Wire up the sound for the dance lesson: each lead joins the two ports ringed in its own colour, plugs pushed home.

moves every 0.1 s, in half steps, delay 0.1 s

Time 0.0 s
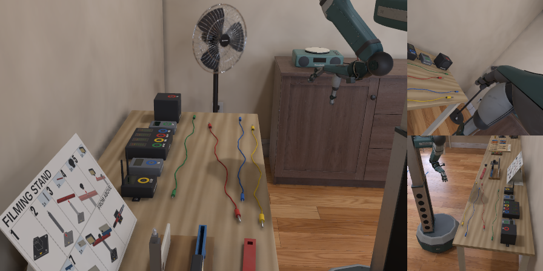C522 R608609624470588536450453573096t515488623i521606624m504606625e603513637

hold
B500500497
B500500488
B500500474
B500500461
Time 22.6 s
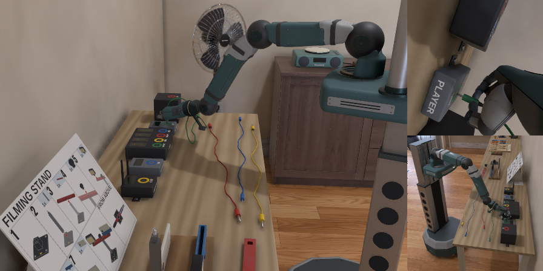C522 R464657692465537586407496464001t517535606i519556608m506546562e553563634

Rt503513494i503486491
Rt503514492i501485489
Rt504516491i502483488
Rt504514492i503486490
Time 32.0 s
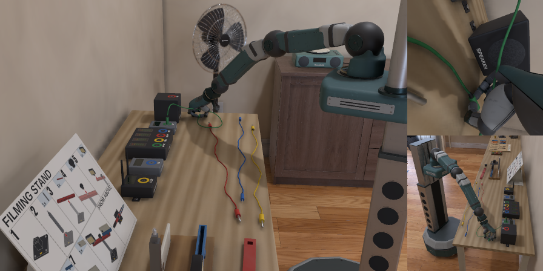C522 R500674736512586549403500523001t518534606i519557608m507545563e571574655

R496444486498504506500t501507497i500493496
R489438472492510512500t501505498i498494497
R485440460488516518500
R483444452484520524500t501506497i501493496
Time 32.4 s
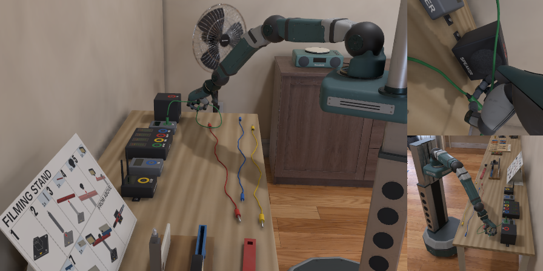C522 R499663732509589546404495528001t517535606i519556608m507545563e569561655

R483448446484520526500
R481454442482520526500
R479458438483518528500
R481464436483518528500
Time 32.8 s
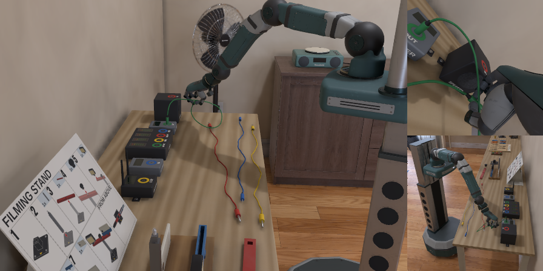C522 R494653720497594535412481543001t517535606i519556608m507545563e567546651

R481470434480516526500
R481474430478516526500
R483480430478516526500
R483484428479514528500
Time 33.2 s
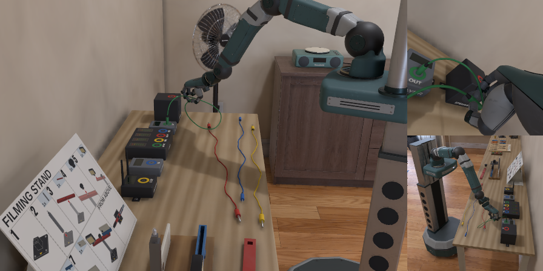C522 R490647706481595523422471556001t517535606i519556608m507545563e566536646

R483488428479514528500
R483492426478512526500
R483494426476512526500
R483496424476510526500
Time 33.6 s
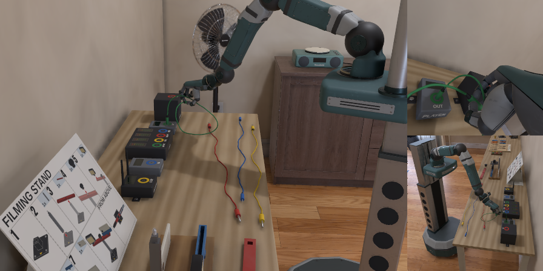C522 R486644691464593512435466568001t517535606i519556608m507545563e564531641

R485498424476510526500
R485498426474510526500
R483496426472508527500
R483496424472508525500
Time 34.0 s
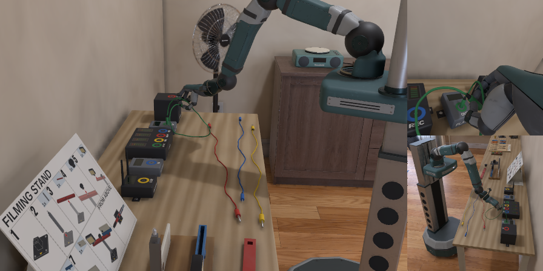C522 R482643676447585499447468578001t517535606i519556608m507545563e560530636

R483498424472506525500
R483498424472506525500
R485500426470506525500
R483500426470504523500
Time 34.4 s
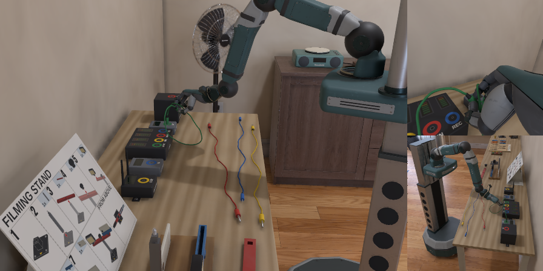C522 R478642660433573487456475586001t517535606i519556608m507545563e557531630

R479504424468502523500t501507497
R473508426468502523500t501508496i501491495
R469514431468502523500t501510495i501490494
R463522439468502521500t502511495i502489494
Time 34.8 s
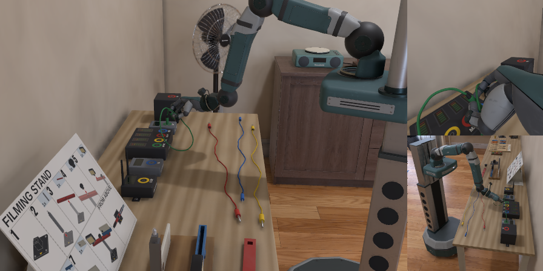C522 R472643645422557474461488591001t517535606i519556608m507545563e553534624

R457528449472500519500t502512494i503488493
R457532463480500512500
R464530479490498506500t502512493i501487492
R478518490
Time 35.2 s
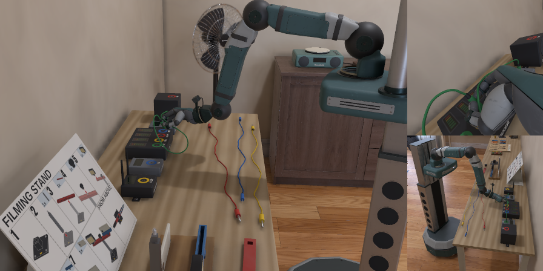C522 R464648635416542466462500593000t517536606i518556609m507545563e548544619

Rt501511494i502489493
Rt501507497i501492496
Rt501505498i500493497
Ri501493496
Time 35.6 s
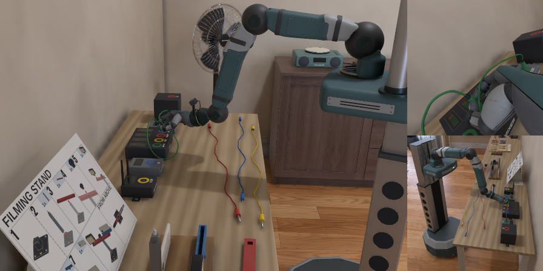C522 R462649634416542465462500592000t517536606i519556609m507545563e547548618

Rt501506497
hold
R498500498
R496500488498498504500
R494502478496498508500
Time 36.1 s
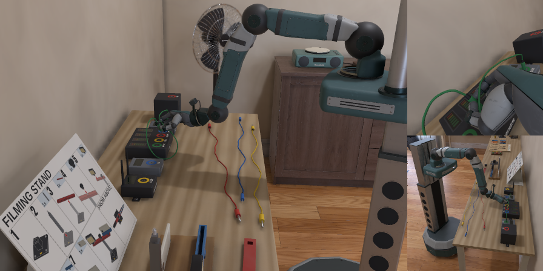C522 R462649634416542465462500592000t517535606i518556609m507545563e547548618

R491502468494498514500
R489504462492496516500
R489506460492496516500
R489510462492496516500
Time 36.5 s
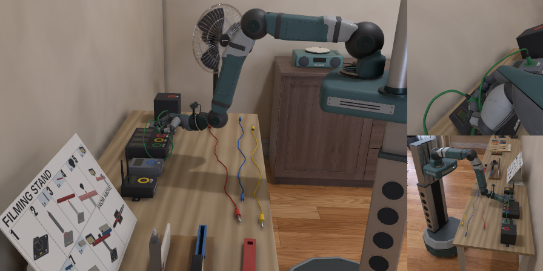C522 R460650629414533462460500592000t517535606i518556609m507545563e546552615

R491512472494496514500
R496516484496498510500
R498510494
R500502498498500502500
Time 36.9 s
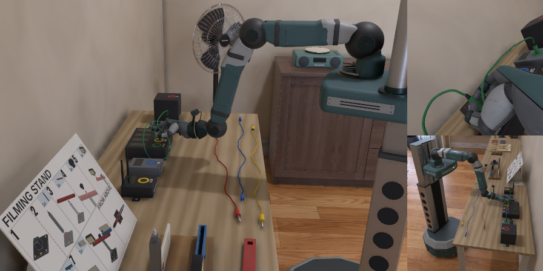C522 R458652623412524459458500591000t517535606i518556609m507545563e545559612

hold
hold
R502506502
R502510502
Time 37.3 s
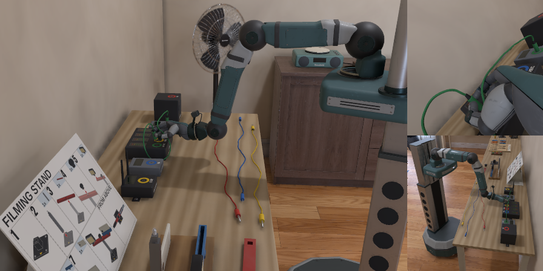C522 R458652622412523459458500591000t517535606i518556609m507545563e545560612

R502512502
R500510502
R500512502
R500512502
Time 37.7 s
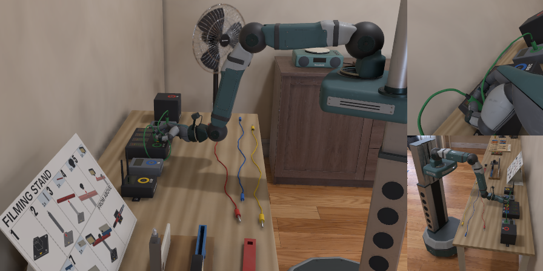C522 R458654623412523459458500591000t517535606i518556609m507545563e545562612

R504510502
R506506502500500500500
R506502504
R506502504t501508496i502492495
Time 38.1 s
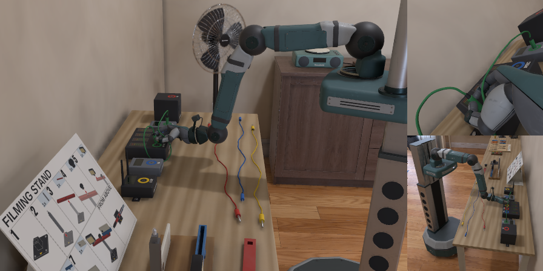C522 R459656623411523459458500591000t518535606i518556609m507545563e545564612

R504504504500500500500t501509496i502491495
R504506502t501511495i502490494
Rt501512494i502489493
R502504502500500500500t500513493i501488492
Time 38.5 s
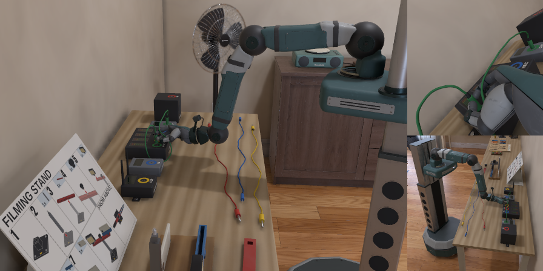C522 R459656624411522460459500591000t519535607i520556609m507545563e545564613

Ri500487492
Ri499488493
hold
hold
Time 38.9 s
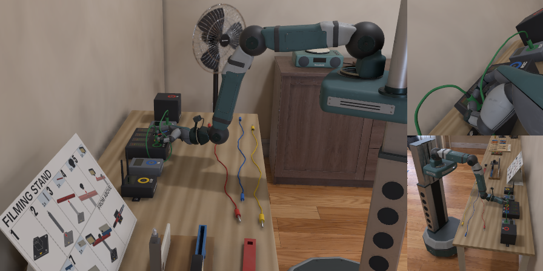C522 R460657624411522460459500591000t519535607i520555608m507545563e545564613

hold
hold
hold
R502506500
R502510498
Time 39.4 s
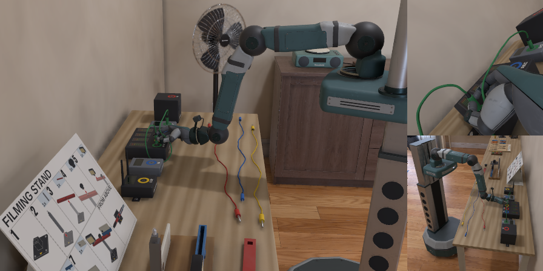C522 R459657624411522460459500591000t518535607i518556609m507545563e545564613

R502514498
R502516498
R502514500
hold
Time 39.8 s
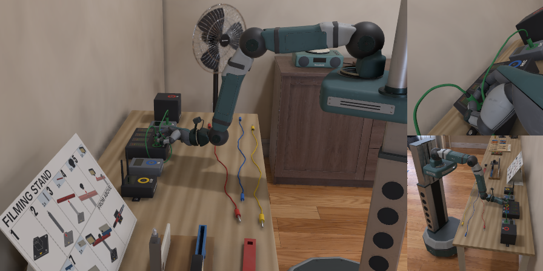C522 R459658624411522460459500591000t519535607i518556609m507545563e545566613

hold
hold
R502514498t501519488i504482487
R502518498t501523485i505479484
R504524498t501523485
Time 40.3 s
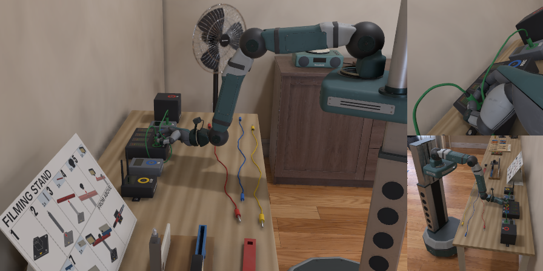C522 R459658624411522460459500591000t520535607i519556609m507545563e545566613

R504528498
R504528498
hold
hold
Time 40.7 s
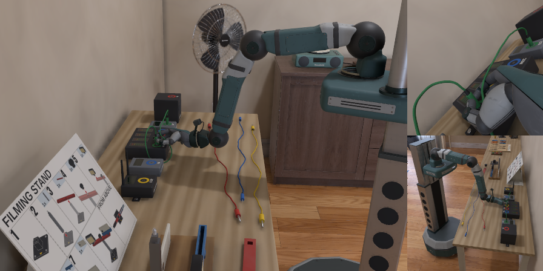C522 R459659623411521460459499591000t522537606i519556609m506545563e545568612

R502516498t498519488i504480486
R502510500t499518489i504481487
R500504500t498512493i503487491m500500502
R500500500t496502499i500500497m500500505
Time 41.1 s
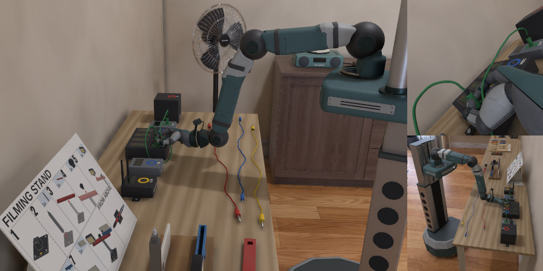C522 R459659623411522460459499591000t522536606i519556609m506545563e545567612

Rt495493501i499508499m500498508
R498500500t496492501i499510499m500499509
R496492502t497491502i499509500
R496484502t499496500i500504500m500501504
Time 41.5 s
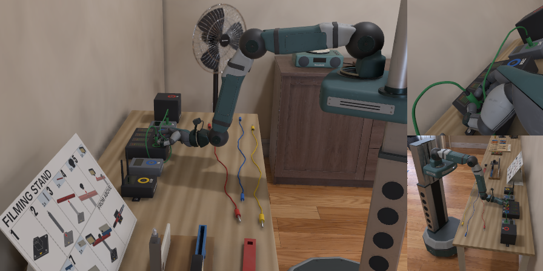C522 R459659624411523460459500591009t518530607i518564607m506543572e545567613

R496480500t500500499i500500501m500501502
R496480500i500499500m500500501
R496480500
R496482500
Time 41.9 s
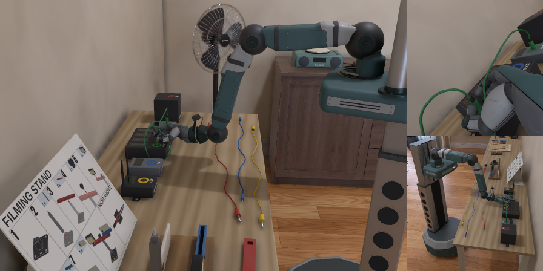C522 R458655624411522460459500591011t517528606i518566608m506544574e545563613

R498488500
hold
hold
Rt500504500i500495500
hold
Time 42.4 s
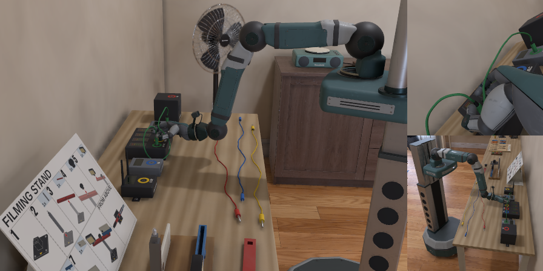C522 R458653624411522460459500591011t518528606i518566608m506544574e545561613

Ri501495500
Rt500502500i501495500
Rt500502500i501495500
Rt500502500i500495500
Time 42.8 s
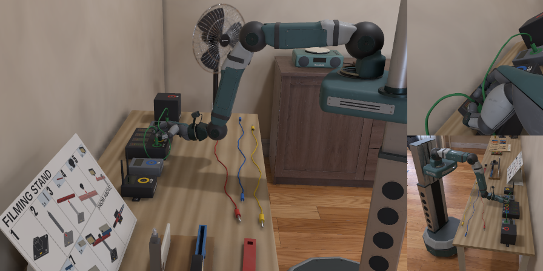C522 R458653624411522460459500591004t518532606i518560608m506543574e545561613

Rt500503500i500495500
Rt500498500i500495500
Ri501495500
Ri501495499
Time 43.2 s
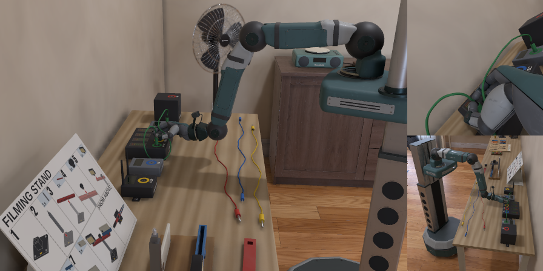C522 R458653624411522460459500591000t518534607i519554608m507543574e545561613

Rt500503499i500498499
Rt501509497i501495496m500500497
Rt501509496i501494496
R504502498t501508497m500500497
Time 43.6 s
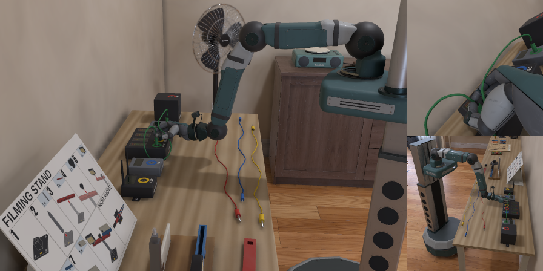C522 R458653624411522460459500591000t518534606i519551608m507543574e545561613

R506504496t501508497i502493496m500500497
R506508498m500500497
R502514498t500509496i501491495m500500497
R500520500t500511495i499490494m500500497
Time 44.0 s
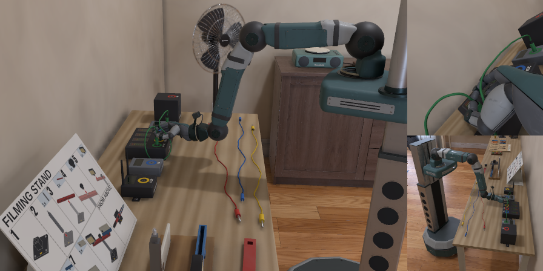C522 R459653623411522460459500591000t519535606i522551608m507544570e545561612

R500526500t500512494i499489493m500500497
R502532500t500513493i502488491m500500497
R502534498m500500497
R504530500i502488492
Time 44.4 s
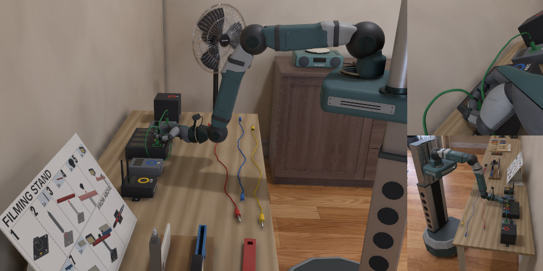C522 R458655623411522460459499591000t521537605i520551608m507544566e545564612

R506526500m500501498
hold
hold
R504518500
R502510500t498512494
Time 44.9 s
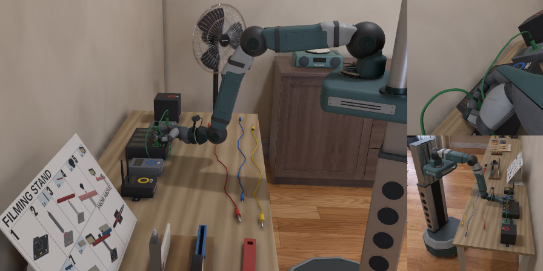C522 R458656623411522460458499591000t521536605i520550607m507545563e545565612

R502504500t498508496i501495496m500500502
R500502500t497499500i499507499m500499507
R500500500t497493501i498514501
Rt497492502i497515501m500500506
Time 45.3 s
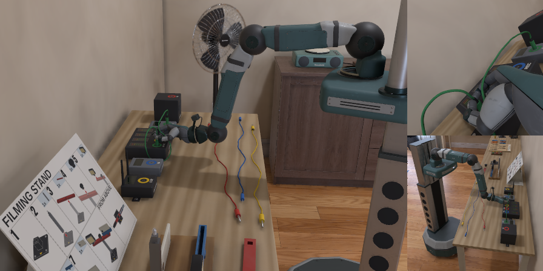C522 R458656623411523460458500591000t520535606i520552607m507544566e545563612

R502500500t497493501m499500506
R504498500t499500500i500496501
R508494502t500501499i501495500
R512494506i500495500
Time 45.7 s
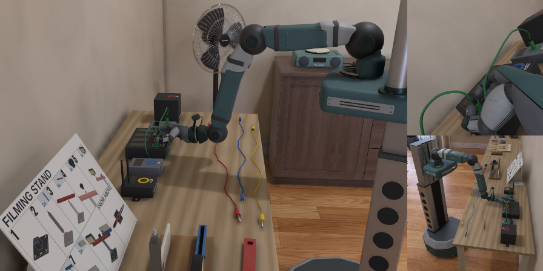C522 R459655624411523460459500591012t517527607i517565608m506543574e545563613

R514494506500502500500i501494499
R512494506t500504499i500497499m500500499
R510494506t500504500i500496500m501500500
R510496504t500505500i500498500
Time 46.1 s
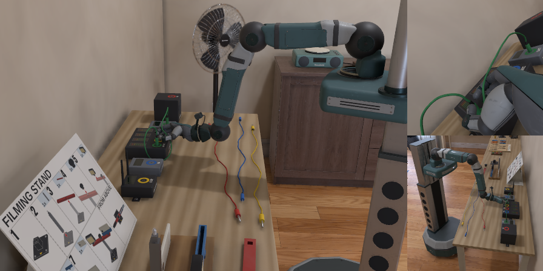C522 R461654625411523461460500591006t517529606i518558608m506543574e545561613

R512498504500502500500t500504500m500500501
R514498504t500504500
R520498502t500504500
R524498500
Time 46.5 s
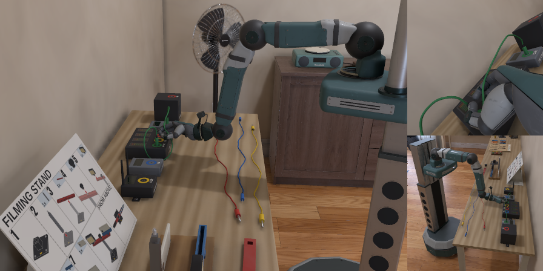C522 R463653626411523461460500592000t517535606i519556608m506543574e545560614

R520496500504500498500t501503498i501495498m500500499
R516496498510498496500t500501500i500499500m500501500
R512498498522496494500t501503498i501496498m500500499
R508498498530494489500t500500501i500502501m500500501
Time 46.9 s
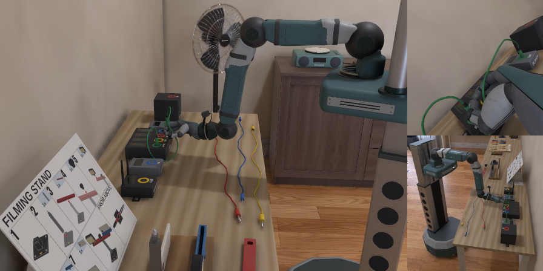C522 R468653626411525462460498592000t518538605i519554607m506543574e545557615

R506496500534494487500
R508496498536492487500
R508496498536492487500
R506496498536492485500
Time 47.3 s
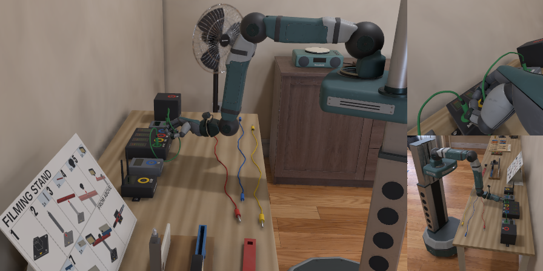C522 R470653626415541466455480587000t518539606i519555608m506543575e546554615

R506496498536492487500
R508498498534490487500
R506498498534490487500i499500500
R506498498536490485500
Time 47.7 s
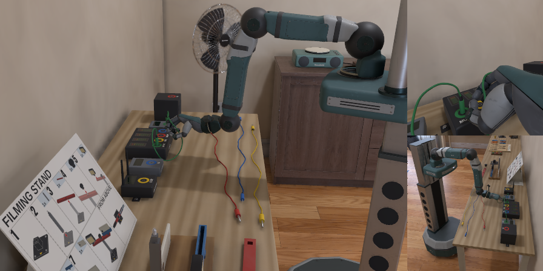C522 R471653626422556473448464577000t518538606i519555608m506543575e546550615

R508500498536490485500
R506498498534490487500
R506500498534488487500
R506500498536488487500
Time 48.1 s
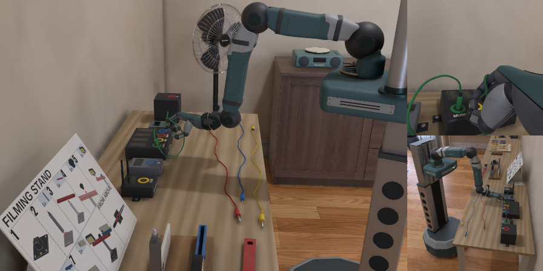C522 R473653626430569484439452563000t518538606i519556608m506543575e546546615

R506500498536488487500i500501500
R508500498536488487500
R508500498534488487500
R506500498534488487500
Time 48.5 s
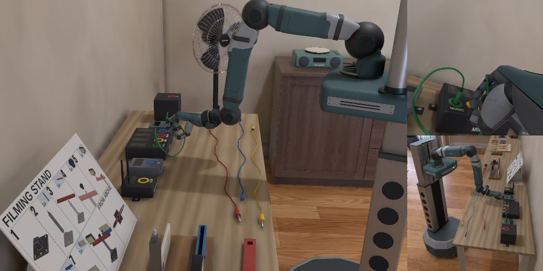C522 R475654626437578497429445544000t518538606i519556608m506543575e547543614

R504502498536486487500
R506502498536486487500
R508502498536486487500i500499500
R508502498534486487500
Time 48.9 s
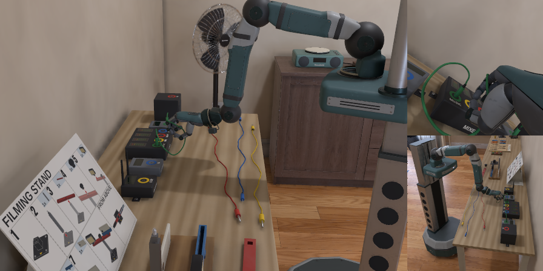C522 R476654626445583511421444523000t518538606i519556608m506543575e547541613

R506502498534486487500
R506502498536484487500
R506504500536484487500
R506504500536484489500
